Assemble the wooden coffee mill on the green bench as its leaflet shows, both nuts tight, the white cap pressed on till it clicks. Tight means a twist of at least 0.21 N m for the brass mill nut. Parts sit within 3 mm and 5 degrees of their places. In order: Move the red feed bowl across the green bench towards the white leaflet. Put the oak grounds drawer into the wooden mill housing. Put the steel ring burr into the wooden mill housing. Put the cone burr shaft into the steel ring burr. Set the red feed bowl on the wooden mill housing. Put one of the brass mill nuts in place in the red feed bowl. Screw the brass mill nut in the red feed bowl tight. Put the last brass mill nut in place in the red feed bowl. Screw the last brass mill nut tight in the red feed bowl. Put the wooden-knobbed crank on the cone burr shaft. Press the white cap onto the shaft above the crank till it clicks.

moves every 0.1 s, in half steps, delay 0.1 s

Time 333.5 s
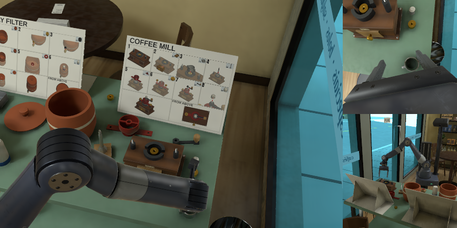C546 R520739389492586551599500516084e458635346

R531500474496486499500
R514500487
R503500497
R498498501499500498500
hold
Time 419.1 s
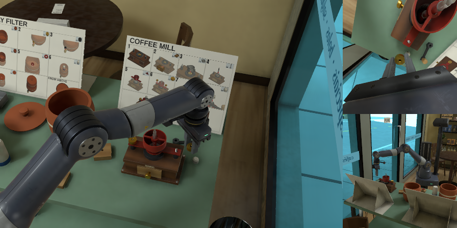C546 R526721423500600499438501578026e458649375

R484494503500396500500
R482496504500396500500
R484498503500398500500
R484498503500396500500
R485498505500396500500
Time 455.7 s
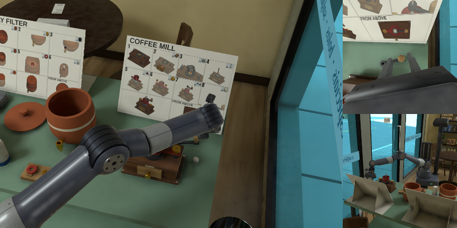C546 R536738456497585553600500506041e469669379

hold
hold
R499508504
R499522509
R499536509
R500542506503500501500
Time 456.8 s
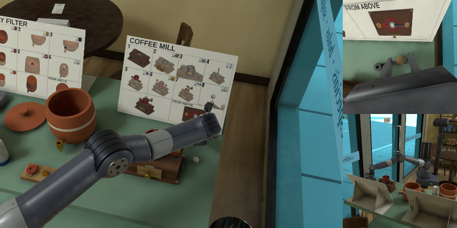C546 R535749459496584554600500507041e470676381

R499496498499502498470
hold
R497498499500500500500
hold
hold
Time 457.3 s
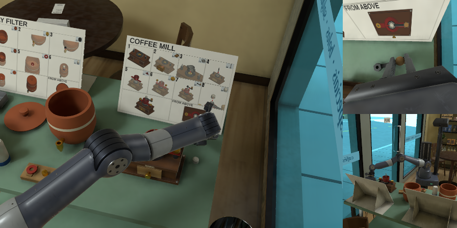C546 R535749459497584554600500506024e470675381

hold
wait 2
R497480499
R497456499
R497426499
R496408495
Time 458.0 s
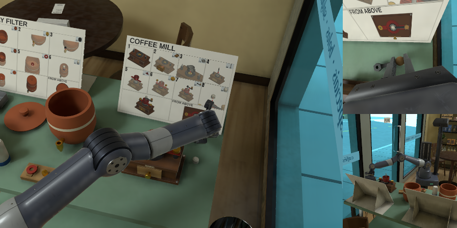C546 R535745458497584554600500506023e469673381

R493396492500502500500
R492390488
R487388481500504500500
R483394474500506500500
R474402462500508500500
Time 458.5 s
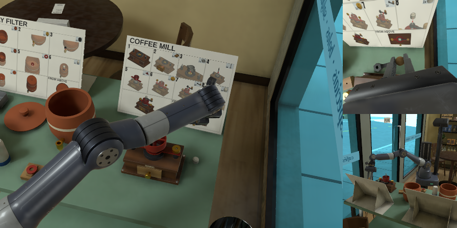C546 R534720457498584554600500504023e465660377

R466414448500512500500
R456440433500516500500
R448470423500520500500
R447494419499520503500
R451504424499518503500
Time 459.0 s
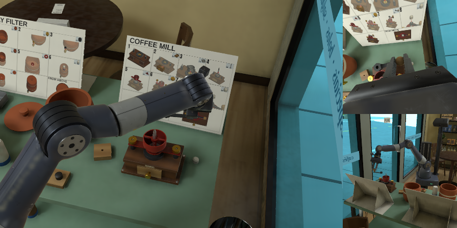C546 R524699441506584554600499490023e450635365

R464512445498514501500
R478516465498508501500
R490512484500504500500
hold
hold
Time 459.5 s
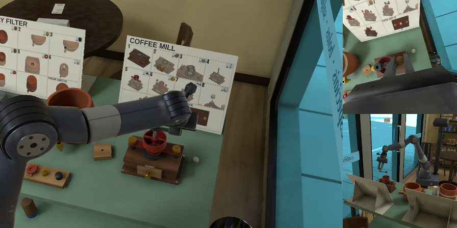C546 R516701428511584553598500479023e440625356

hold
R497498499
R497500499
R500502500
R503506501
R502508499
R499508498
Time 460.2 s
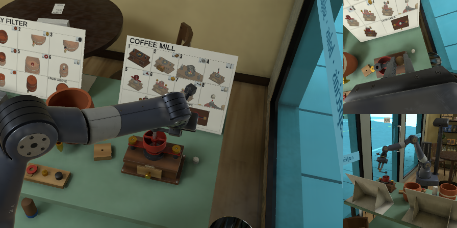C546 R516702428511584553598500479023e440626356

R497508499
R498510501
R500510500
R500510500
R499508498
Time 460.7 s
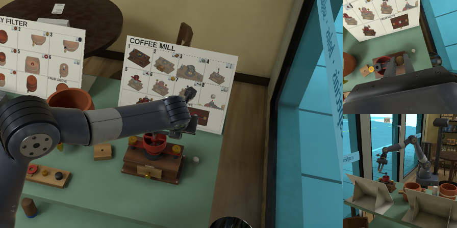C546 R516705428511584553598500479023e441626357

R497508499
R497508499
R498510501
R500508500
R499508498
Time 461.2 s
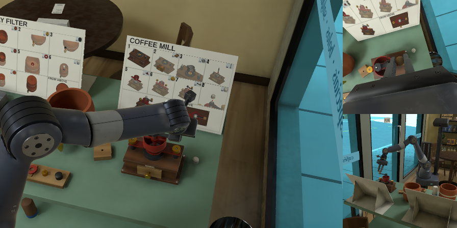C546 R516708428511584553598500479023e442627357

hold
hold
hold
R498502501497500499515
hold
hold
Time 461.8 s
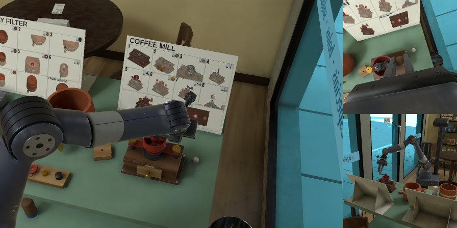C546 R516709428511584553598500479026e442627357

R499498498
hold
hold
hold
R500482500
R503462501500496500500
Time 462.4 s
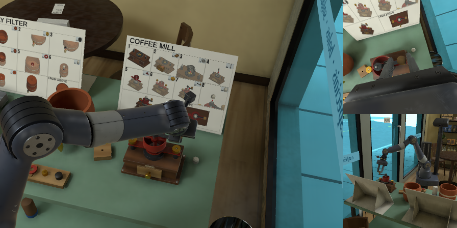C546 R516709428511585552598500479038e442627358

R510448503500486500500
R517446507498476501500
R529454511498464501500
R537472515497456499500
R541494516497452499500
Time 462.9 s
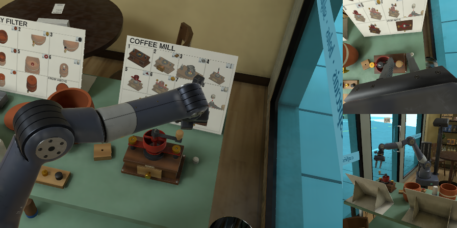C546 R522696430500585552600500501038e447630359

R539514514496450499500
R535544511496456501500
R529568509498464501500
R522588507500474500500
R516598505500482500500
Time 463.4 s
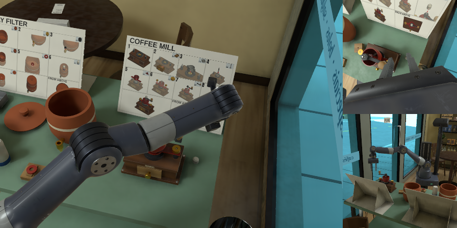C546 R532707434480587545592500540038e467654367

R511600502500488500500
R507600502499492498500
R503592501499494498500
R500582500
R500558500
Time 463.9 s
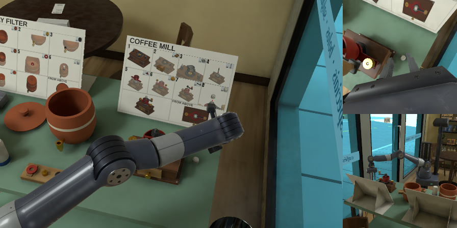C546 R534732434476587543587501549038e473669371

R499538498
R499518498
hold
hold
hold
R495510504
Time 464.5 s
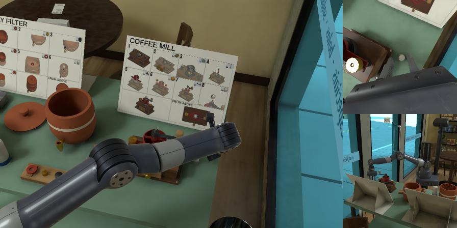C546 R534742434476587543587501549038e475672371

R494522508
R495536510
R496540508
R495536504
R496526501
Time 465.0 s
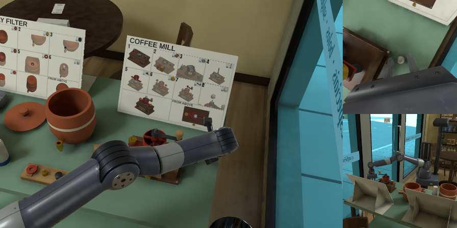C546 R533750436476587543587501549038e475676373

R497512499
hold
hold
R500498500500500500473
hold
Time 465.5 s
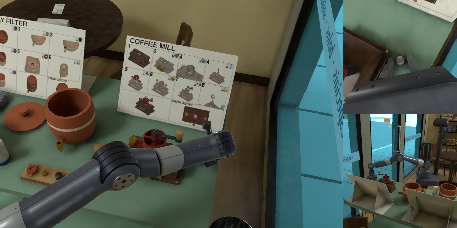C546 R533753436476587543587501549038e476677373

hold
R497498499
hold
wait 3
R497478499
R497456499
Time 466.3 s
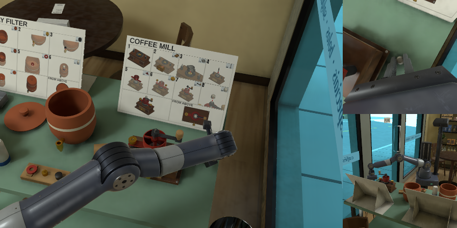C546 R533753436476587543587501549021e476677373

R496428499500502500500
R493410498
R491396499500504500500
R489392498500508500500
R484388497500510500500
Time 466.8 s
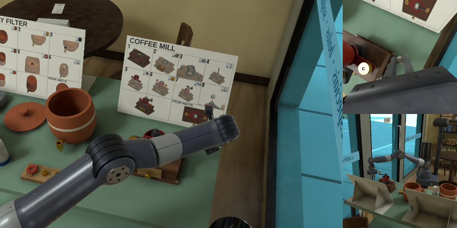C546 R532733436477587543588501547021e472667371

R480388496500514500500
R472394497500522500500
R463400496500532500500
R449414494500542500500
R440436491500550500500
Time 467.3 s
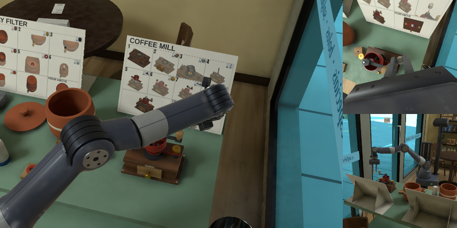C546 R526704436485587547596500529021e461647367

R435466490500552500500
R437488490500554500500
R437502490498554501500
R435512488498554501500
R441524488500550500500
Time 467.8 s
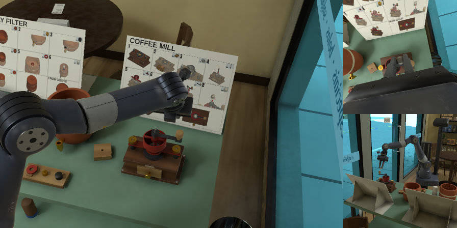C546 R512695434507587549599500485021e436624358

R450534490500544500500
R468538494498526501500
R484534497498512501500
R495520498
R497508499500502500500
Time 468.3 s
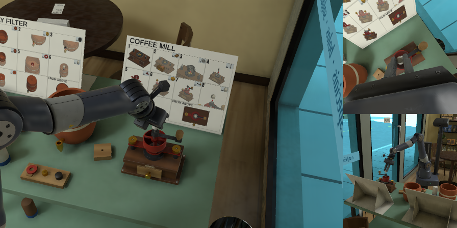C546 R499704431525587542587500450021e425619355

hold
hold
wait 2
R502498499
hold
hold
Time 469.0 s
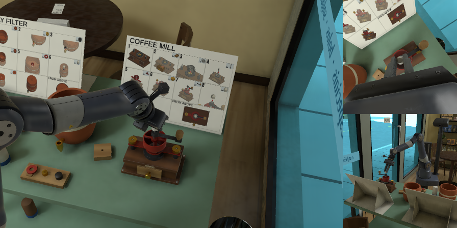C546 R499705431525587542586499449021e425619356

R500500500
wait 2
R498502501
R498506501
R501508502
R500508500
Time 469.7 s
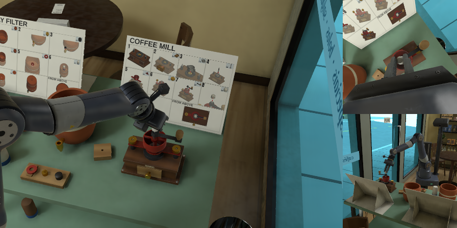C546 R499706432525588541586500449021e426619356

R500508500
R500508500
R500510500
R499510498
R499512498
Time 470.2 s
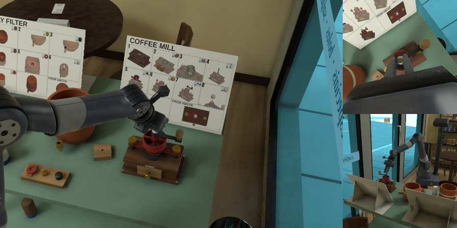C546 R499708432525587542586500449021e427620357

R500516500
R500520500
R500524500
R500500500500500500500
R500498500499500503500
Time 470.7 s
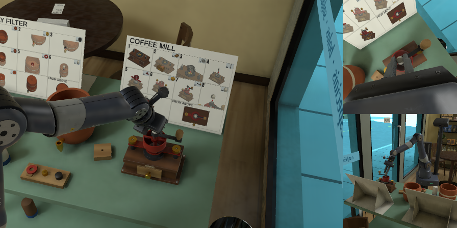C546 R499709432526587543586500449021e427620357

hold
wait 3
R499496498
R499494498
hold
hold
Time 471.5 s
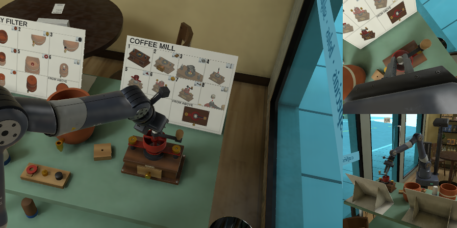C546 R499708432525587542586500449021e427620357

hold
hold
R499500498
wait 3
R500500500500500500514
R500500500500500500511
